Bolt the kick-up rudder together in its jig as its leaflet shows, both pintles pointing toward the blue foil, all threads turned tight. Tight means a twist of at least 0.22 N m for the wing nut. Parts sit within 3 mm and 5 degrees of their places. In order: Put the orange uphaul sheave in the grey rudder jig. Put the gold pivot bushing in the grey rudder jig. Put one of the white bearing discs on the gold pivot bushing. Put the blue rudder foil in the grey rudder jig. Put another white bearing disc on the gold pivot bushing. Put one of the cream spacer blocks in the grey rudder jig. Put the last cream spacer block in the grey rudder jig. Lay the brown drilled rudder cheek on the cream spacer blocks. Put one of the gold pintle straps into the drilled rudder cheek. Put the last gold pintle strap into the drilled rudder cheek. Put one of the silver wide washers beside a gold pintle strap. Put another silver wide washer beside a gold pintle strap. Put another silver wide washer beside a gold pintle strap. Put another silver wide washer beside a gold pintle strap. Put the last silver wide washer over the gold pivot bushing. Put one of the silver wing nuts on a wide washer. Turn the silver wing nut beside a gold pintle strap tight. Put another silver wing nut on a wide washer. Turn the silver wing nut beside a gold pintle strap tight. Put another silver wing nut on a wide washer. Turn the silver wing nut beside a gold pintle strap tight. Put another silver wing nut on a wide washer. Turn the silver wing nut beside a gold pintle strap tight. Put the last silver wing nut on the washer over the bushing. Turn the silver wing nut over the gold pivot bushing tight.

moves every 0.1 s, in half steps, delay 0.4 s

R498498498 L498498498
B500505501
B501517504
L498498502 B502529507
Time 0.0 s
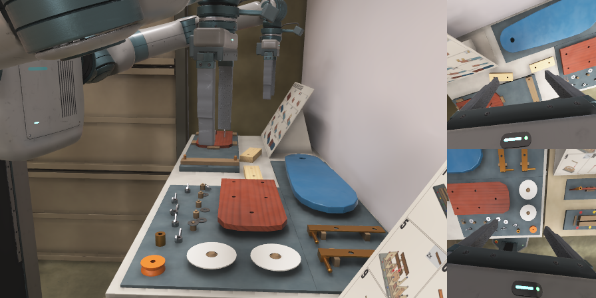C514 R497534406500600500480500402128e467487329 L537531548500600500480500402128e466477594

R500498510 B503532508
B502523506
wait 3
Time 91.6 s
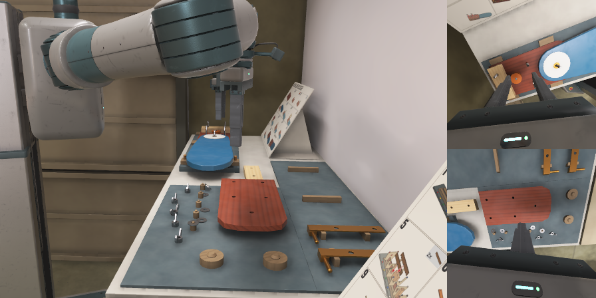C514 R508549453500600501476500403000e491493370 L497564645500600500475500403058e414484661

L528488345498542500500e592482443
L526496345500542500500e592486439
L528502345500542500500e594490433
L525508347500544500500e597496427
L527514347498544500500e599504421
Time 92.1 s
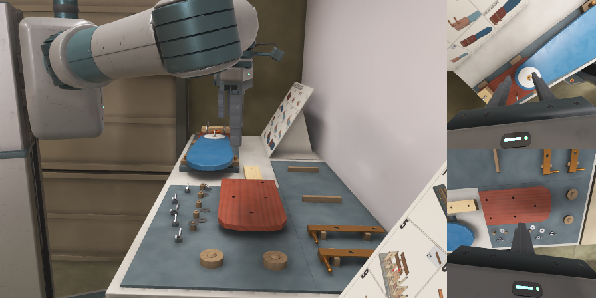C514 R508549453500600500476500403000e491492370 L503558616500600500449501414058e427479654

L525520347498542500500e597506415
L527524347498542500500
L527526349498542500500
L525530349498542500500
L525534351498542500500e588524393
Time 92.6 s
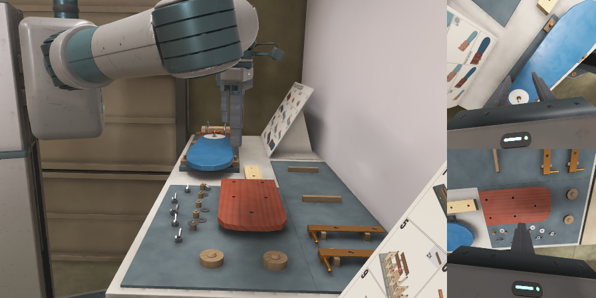C514 R508549452500600501476500403000e491493370 L509559587500600501427501431058e445476642

L525536351498542498500
L525538351500540498500
L525540351500540498500
L525542353500540500500e569540372
L525544355498540498500e561542372
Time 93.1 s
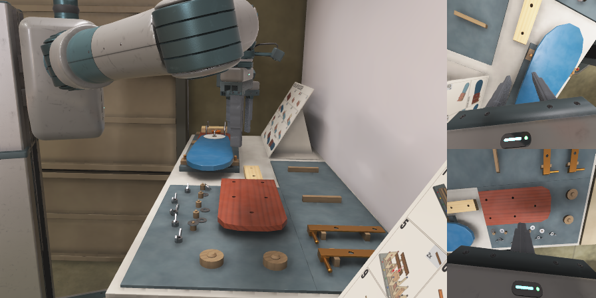C514 R508549452500600501476500403000e491493370 L514563561499600500412500452058e463479623

L525544361498540498500e553544374
L521542371498536498500e542544383
L516534394498530498500e532534401
L511526420498522498500e523530423
L508514452
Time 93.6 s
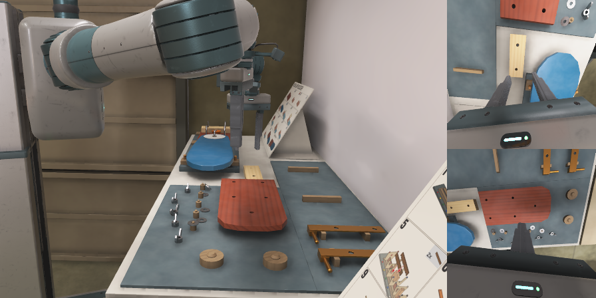C514 R508549452500600501476500403000e491493370 L520572529499600501402499479058e477485600

hold
hold
hold
L498498500500500500500
hold
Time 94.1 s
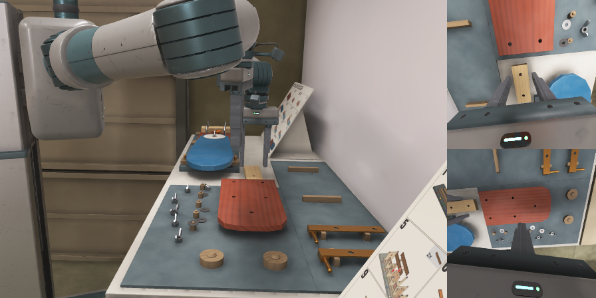C514 R508549452500600501476501403000e491492370 L523579510500600500400500498058e483491582

hold
L500512502
L500528502
L500544502
L500552502
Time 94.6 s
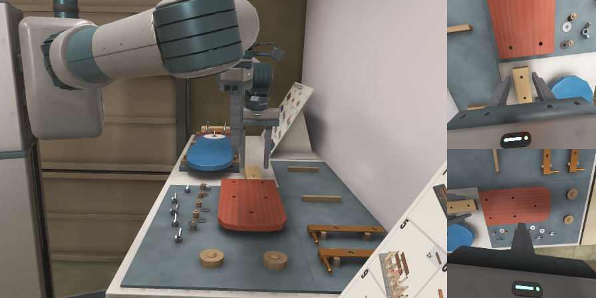C514 R508549452500600501476501403000e491492370 L524579508500600500400500499058e484492581

L498550502
L498540502
L496526500
hold
hold
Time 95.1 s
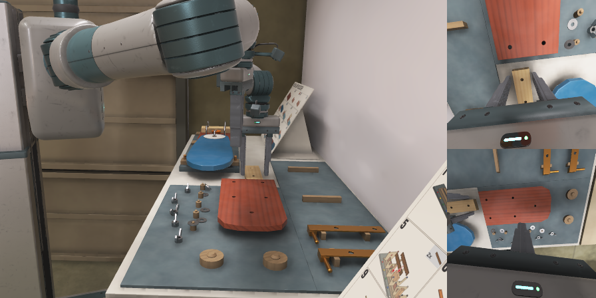C514 R508549452500600501476501403000e491492370 L524586509500600500400500499058e484496581

hold
hold
L498498502
hold
L498498504
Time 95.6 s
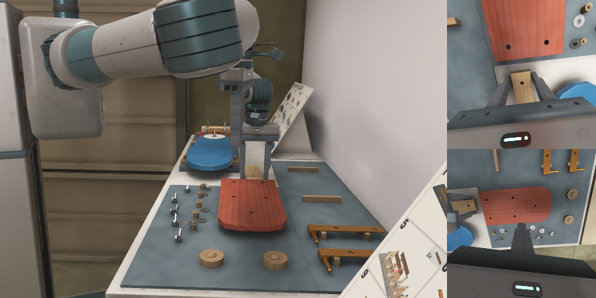C514 R508549452500600501476501403000e491492370 L524590509500600500400500499058e484499580

hold
L498498504
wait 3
L498498502500500500460
L498498502500500500460
L498498502500500500460
L498498500500500500490
L498486500500500500490
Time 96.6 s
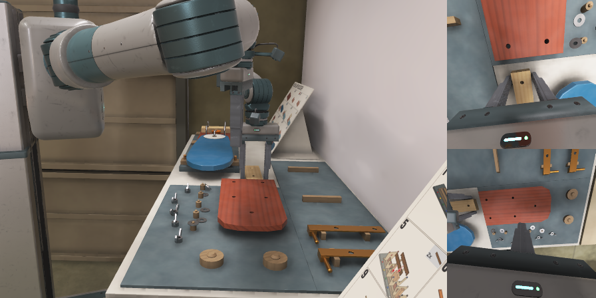C514 R508549452500600501476501403000e491492370 L524590509500600500400500499058e484500581

L498466500500500500490e498476500
L498434502e496456504
L498400502e494436504
L493390524500492500500
L488400560500480500500
L481428597500466500500
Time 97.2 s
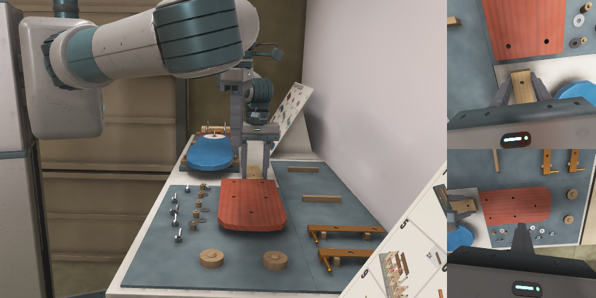C514 R508549452500600501476501403000e491492370 L524590509500600500400500499049e484499581

L476454623500456500500e464464605
L473474635500450500500e458474613
L473484639500448502500e452478612
L473490639500448502500e448484610
L473492639502448502500
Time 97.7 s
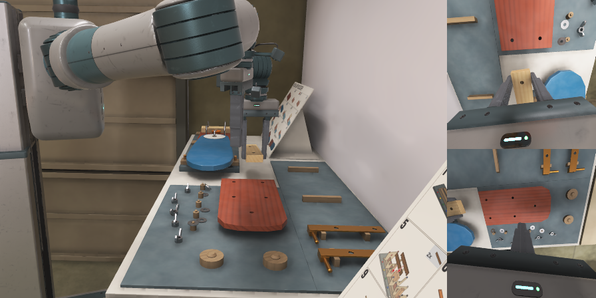C514 R508549452500600501476501403000e491492370 L523573513500600500400500494049e481487588

L473492641502448502500
L473492641502448500500
L473492641500448500500e432494598
L473494639500448500500e429494594
L473494639500448500500e427494587
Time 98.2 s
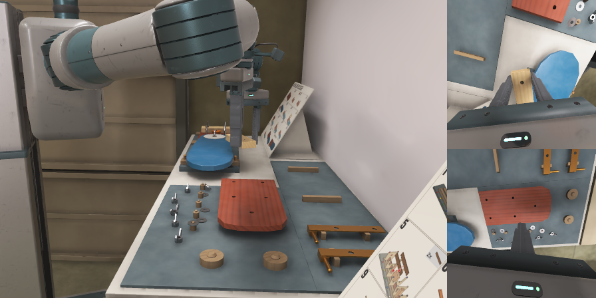C514 R508549452500600501476501403000e491493370 L519569541500600499409500459049e472482610

L473494639500450500500e425498583
L473492639502448500500e423500579
L473494641502448502500e423500573
L473494641502448502500e424502567
L473494641500448502500e422502563
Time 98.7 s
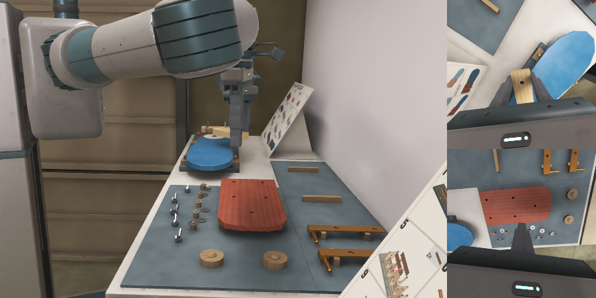C514 R508549452500600501476501403000e491493370 L514568568500600499428500430049e459481630

L473494641500448500500
L473492639500448500500
L473492637502450500500
L473494631502452500500e432504542
L476494615502458500500
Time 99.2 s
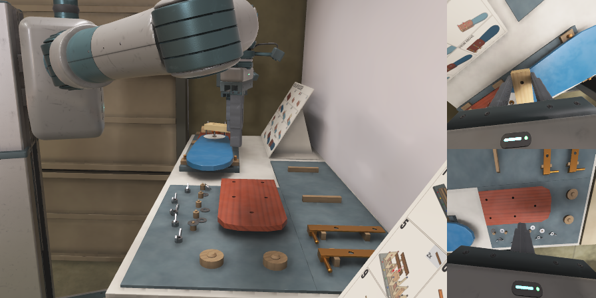C514 R508549452500600501476501403000e491493370 L510567594500600500456500410049e443481644

L481496593502466500500
L486496564502476500500
L491496536
L495496516
hold
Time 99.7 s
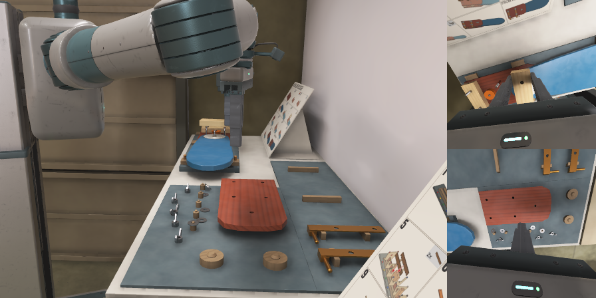C514 R508549453500600501476501403000e491493370 L505566620500600500487500401049e429482654

hold
hold
hold
hold
L498498498
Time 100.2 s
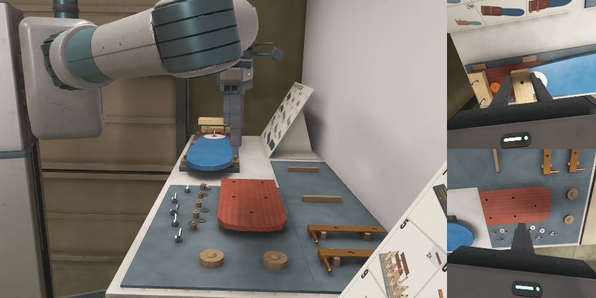C514 R508549453500600501476500403000e491493370 L504566628500600500497500400049e425482656

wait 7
L497498516
L497498534
L496500556
L498502566
L498506562500498500500
L498510548
L497514530
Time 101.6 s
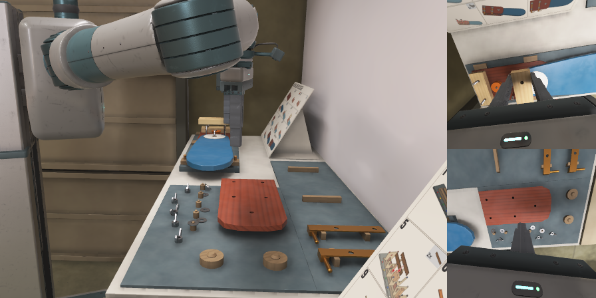C514 R508549452500600501476500403000e491493370 L504566629500600500497500400049e424482657

L498518514
L498520506
L498520502e510504496
L498514500
hold
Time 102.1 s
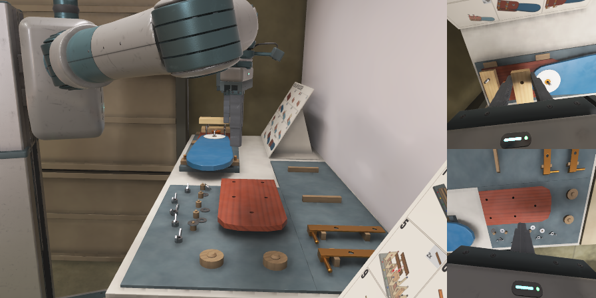C514 R507549453500600501476500403000e491493370 L504567640500600500498500400049e422485658

hold
hold
L498508500
L498520500
L498532500
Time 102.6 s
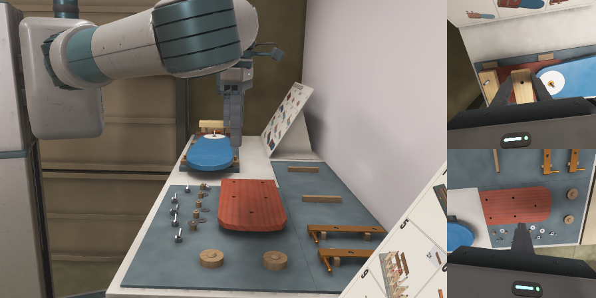C514 R508549453500600501476500403000e491493370 L503571641500600500498500400049e422486658

L498538500
L498540498
L498538498
L498536498
L496532500
L498522500
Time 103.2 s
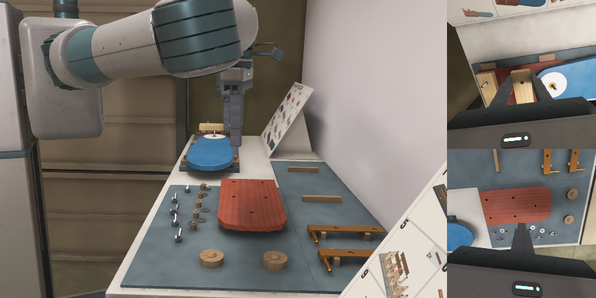C514 R508549453500600501476500403000e491493370 L504575640500600500498500400049e422488658

hold
hold
hold
hold
L498500500500500500510
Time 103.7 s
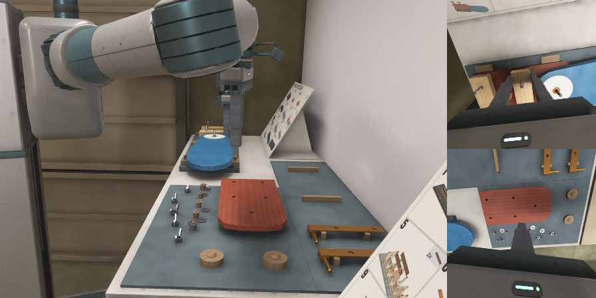C514 R508549453500600501476500403000e491493370 L504582640500600500498500400049e423491658

L498500500500500500509
hold
hold
R500504492500498500500 L498486500
R503516476500496500500 L498466500
R508534454500492500500 L498436496e494468498
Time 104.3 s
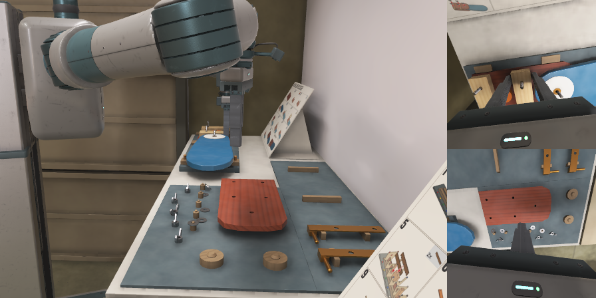C514 R507549453500600501476500403000e491493370 L504583640500600500498500400058e424492658

R512552430500490500500 L498404492e494454496
R517566411500486498500 L501398466e502448490
R520576399500484498500 L505420426e521458483
R522582391498482498500 L510454388500500500460e543470474
R522584389498482498500 L513482364500502500460e559480466
R522582391498482500500 L513500354500500500460e567486460
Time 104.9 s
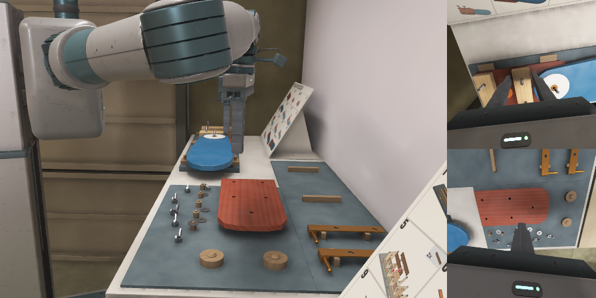C514 R509553448499600501479500402000e486495366 L504576640500600500498500400058e423488658

R520576397498484498500 L513508350498500500482e574488455
R515564412498486498500 L511512350498500500500
R512548432498488498500 L513514350
R508532454 L511516350
R505516474 L513516350e589500431
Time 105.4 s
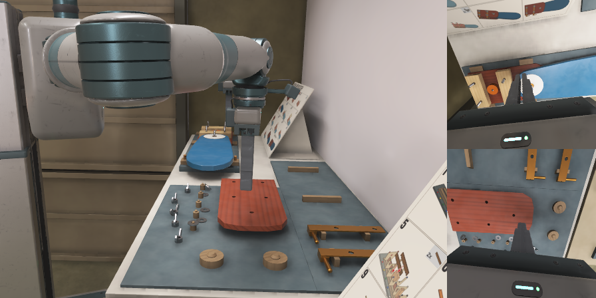C514 R513569428500600500490500401000e470502354 L506566621500600501498501400005e429482654

L513516350e589498425
L511514350e589498417
L511514350e587502413
L511514350e585504407
L511514350e584506401
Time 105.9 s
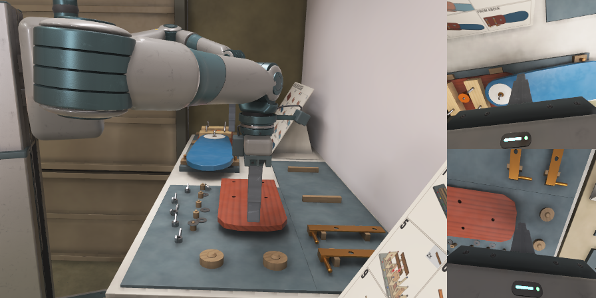C514 R516579415500600500497500400000e461504350 L509569593500600500498500400000e444480644

R498498502 L511514352e580508397
L513514350e576512393
L513514350e572512387
L513514350e568516382
L511514350e562518380
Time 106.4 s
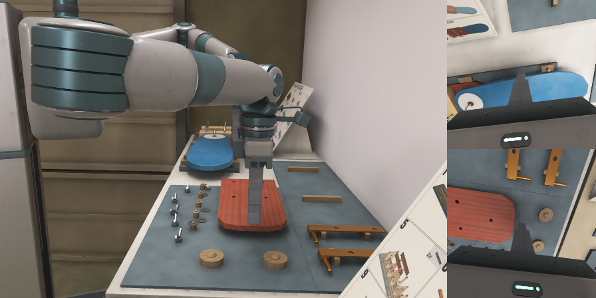C514 R516579414500600500497500400000e461504350 L512572564500600500498500400000e460480627

L511516350e559524374
L511516350498500500500e551522374
L511514354e545524372
L511512362e536522375
L508510380
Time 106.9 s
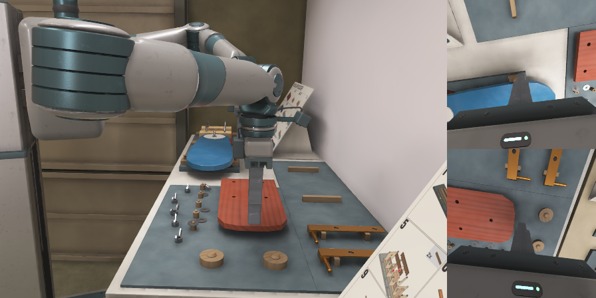C514 R516579414500600500497500400000e461504350 L515575536500600500498500400000e474482606

L507508406
L504504436
hold
hold
L498498496
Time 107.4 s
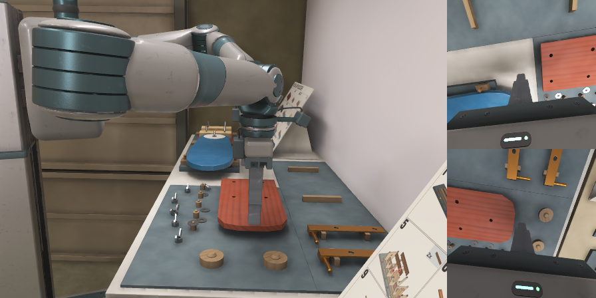C514 R516579414500600500497500400000e461504350 L517578508499600500498500400000e483486582

hold
hold
R500514506 L498514494
R500530510502498500500 L498530488
R500540512 L498542488
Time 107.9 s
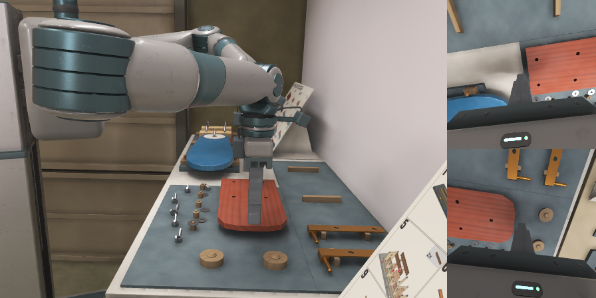C514 R516579414500600500497500400000e461504350 L518579500499600500498500400000e484487575

R500542508 L498542492
R498530504500500500500 L498530496
hold
hold
hold
hold
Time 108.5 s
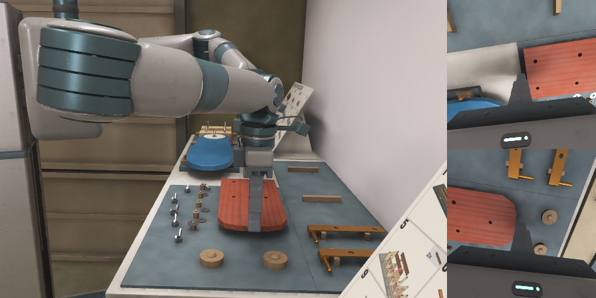C514 R516584415500600500498500400000e463504351 L518584498499600500498500400000e485491573

R498498506 L498498496
R500498512 L496498492
R499498516 L496498488
R499494516 L496494488
R498476512 L498478490e501486484
R497456516 L496456498
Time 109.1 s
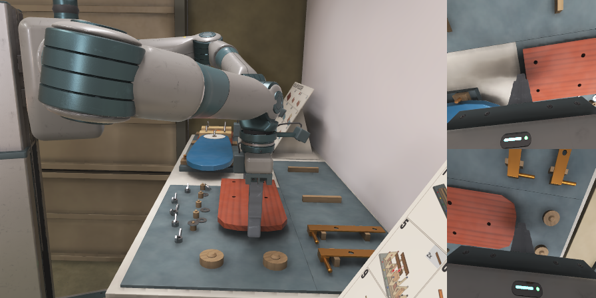C514 R516586416500600500498500400000e463504351 L518587498500600500498500400000e485492572

R494438546 L493440528
R491434582 L490434564
R490444620 L488444602
R489458642 L487458626e472468617
R486470654e621488580 L485470638e466474623
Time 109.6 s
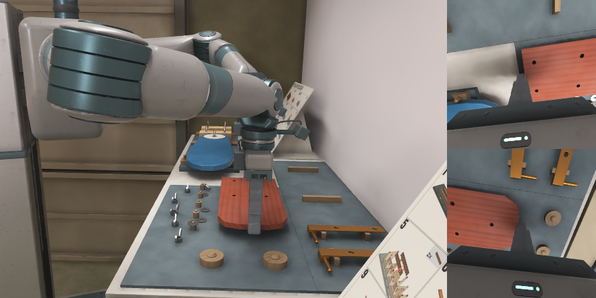C514 R517585417500600499497499400000e465504352 L519585497499600501498501400000e485491571

R486478658e625486593 L483478641e460480625
R484480660e626484605 L483482643e454486624
R484482662e624486617 L483482643
R484484662e619488628 L483484645
R484484662e611492632 L483484645
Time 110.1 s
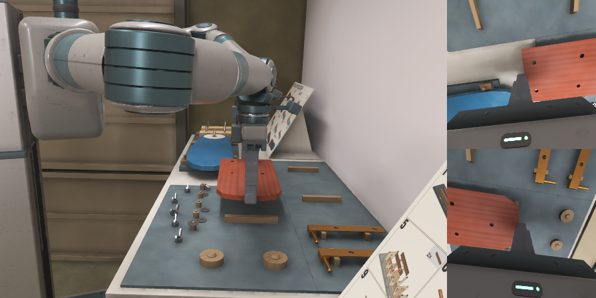C514 R515576436500600499497499400000e479503360 L517576516500600501498501400000e481483588

R486484662e603490640 L483486645
R484486662 L485486646
R486486662 L485486646
R484486662 L485486646e424504597
R484486662 L483488645e423504591
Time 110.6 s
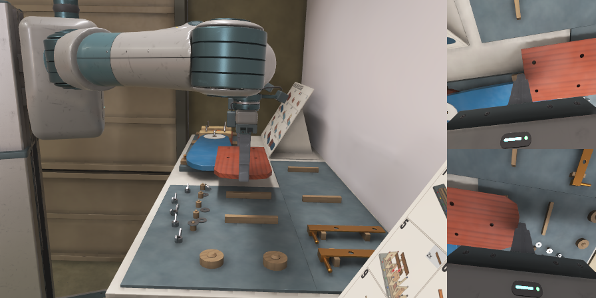C514 R513573464499600498497498400000e502500382 L515573544500600500498500400000e471480612

R484488664 L483490645e423504583
R484488664 L483490645
R484490664 L485490646
R486488662 L485490646
R484490662e516496659 L485490646e424514561
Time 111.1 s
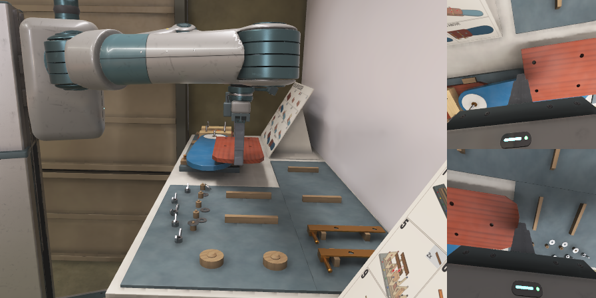C514 R511571493499600498498498400000e519498410 L513571573500600500498500400000e456480632

R486490662 L485490646e428510553
R484490662 L485490644
R486490660 L485490644
R486490660 L485492644
R486490660 L485492644
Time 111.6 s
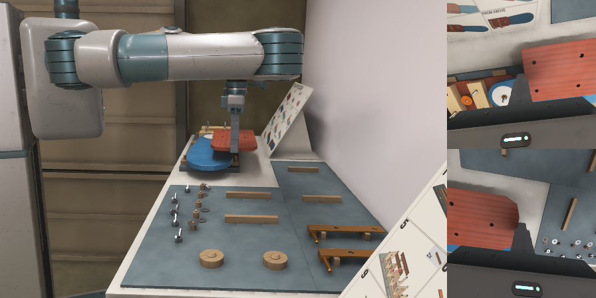C514 R509570522499600498498498400000e526498440 L510570602500600500498500400000e441482647

R486490660 L485492644e459514525
R484490660 L485490644
R484490658 L485490642
R485492652 L487492636
R487492640 L488492624
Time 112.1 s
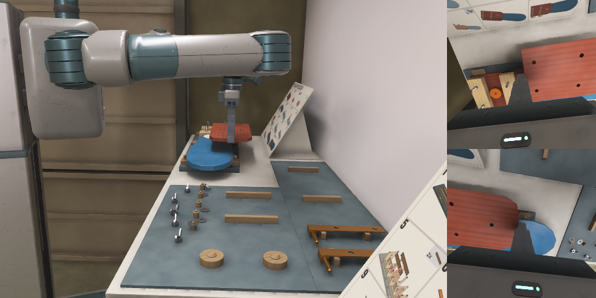C514 R506569551499600498498498400000e524497469 L508569630500600500498500400000e428485655

R488492616 L488494600e500508502
R491492588 L491494572e502508500
R494494556 L495492540e506504498
hold
hold
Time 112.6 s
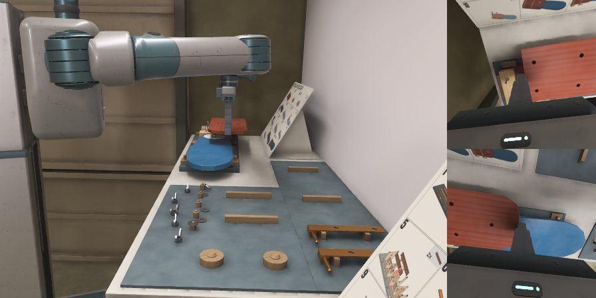C514 R504569579499600498498498400000e515498495 L506569659500600500498500400000e421488659

hold
hold
R498494506
hold
hold
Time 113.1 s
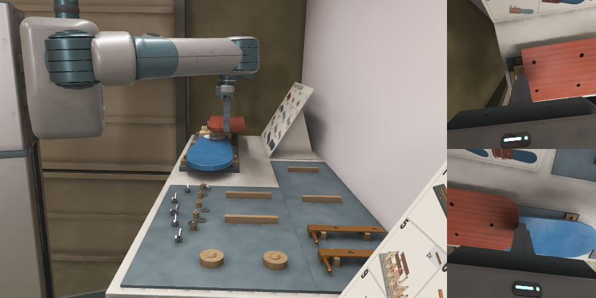C514 R503568589499600498498498400000e510498505 L504568669500600500498500400000e420488659

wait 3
R483496515 L488496498
R469496525 L474496509
R451496538 L455498520
R440496544 L445498528498502500500
R438498546 L445500528
R445502540 L449502524
R461508531 L465506515
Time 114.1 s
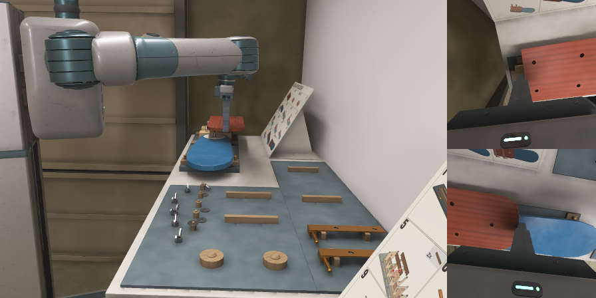C514 R502568590499600499498498400000e509498506 L503568670500600501498501400000e419488660

R475512521 L478512503
R488516512504502500500 L490516496
R494516508 L496516490
L498510488
R498504506
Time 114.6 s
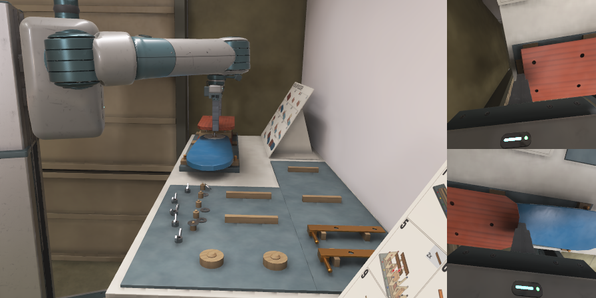C514 R492569597500600498498498400000e504498514 L494569677500600501498501400000e410490663

hold
hold
hold
R498508504 L500510488e512502496
R498520504 L500522488
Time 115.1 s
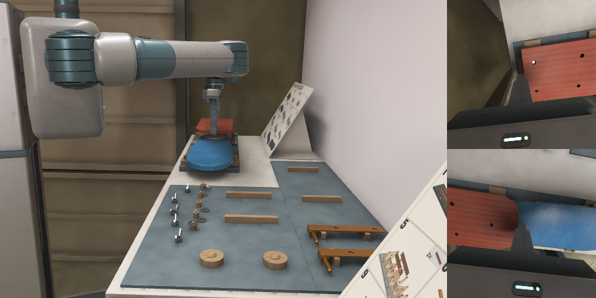C514 R491573598500600498497498400000e503500515 L493573678500600501498501400000e409491664

R498530504 L500532488
R498532506 L500534488
R498524506 L498524488
hold
hold
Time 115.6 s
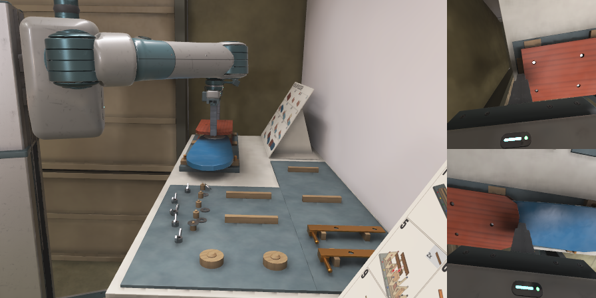C514 R491574598500600498497498400000e503501515 L493574678500600501498501400000e409491664

R498496504
hold
hold
R498496492 L500498502
R499492480 L502494512
R499474478 L501478516
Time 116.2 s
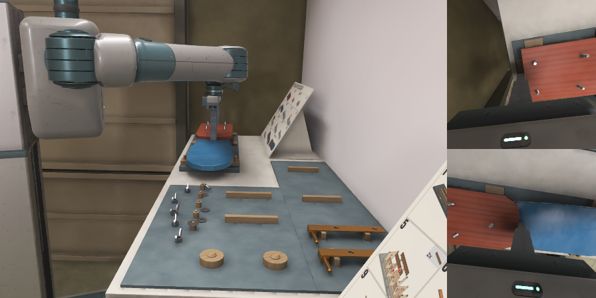C514 R491579598500600499497499400000e503504515 L493579678500600501498501400000e410493664

R503454476 L502460508
R513436458502504500500 L509440480500496500500
R526428433500506500540 L516434449500492500500e518466491
R546436402500510500540 L531442415500488500500
R556448380500514500540 L542458389500486500500
R563460368500516500540 L548474376500484500500
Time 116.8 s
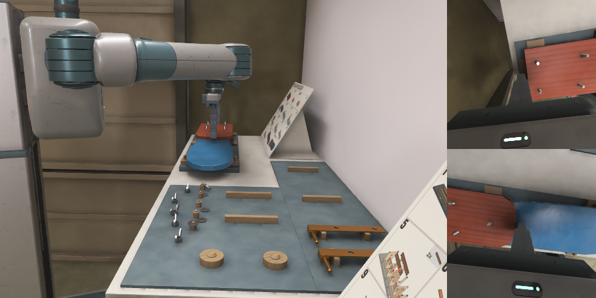C514 R491575596500600500497500400000e505502512 L493576680500600500497500400000e411493664

R565468362498516502540 L549484370500482500500
R565472362498516502540 L549488368500482500500e563484472
R565472360498516502540 L549490368498480500500e567482468
R565472360500516500514 L551488366498480500500
R565472360500516500500 L549490366498480500500
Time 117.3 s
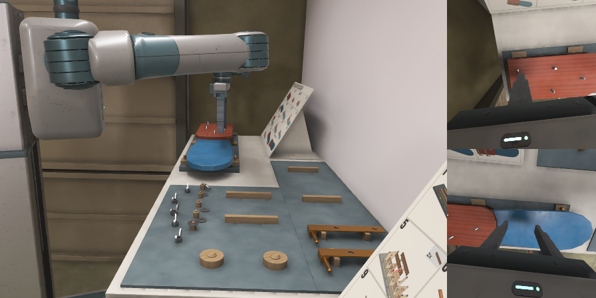C514 R500565577500600501489501401085e515496495 L500567663500600500506500400000e414487662

R565474360498516500500e521486363 L547490372500482500500
R565474360498518500500e513484366 L542492383500484500500
R565474360498518500500e507488366 L535492407500488500500
R563474360498516500500e499488364 L524494431
R565474362498516500500 L515494459498494500500
